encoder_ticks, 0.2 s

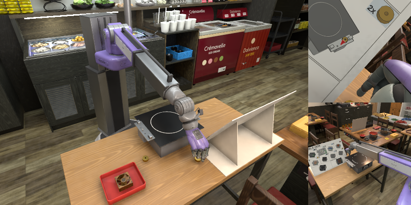R joints 16 79 292 1 -42 -2, 889 -227 36, 0 0 -100, 97 -26 0, 18, tips 15 22 122, 15 73 123, 7 36 87, -9 31 79, -18 32 70. Torso joints 706. Base. Camera 1140 -759 668, -59 60 -54, 71 70 0
2233,2945,292,2059,1571,2025,18,15,22,122,15,73,123,7,36,87,-9,31,79,-18,32,70,706,0,0,2048

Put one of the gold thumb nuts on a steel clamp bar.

2233,2931,294,2059,1586,2025,18,15,22,122,15,73,123,6,36,87,-9,31,77,-18,32,70,706,0,0,2048
